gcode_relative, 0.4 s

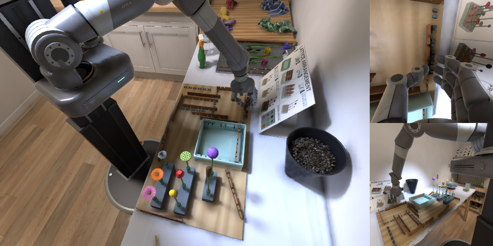R 479 535 72, 24 10 -96, 89 37 26, 12, tips 0 -19 176, 30 16 178, 0 16 178, -30 17 178. Base. Camera 682 -148 835, -42 42 -80, 79 60 -10

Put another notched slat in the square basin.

G91 G1 X-4.0 Y-2.2 Z-19.7 A0.0 B0.0 C0.0 S11.8
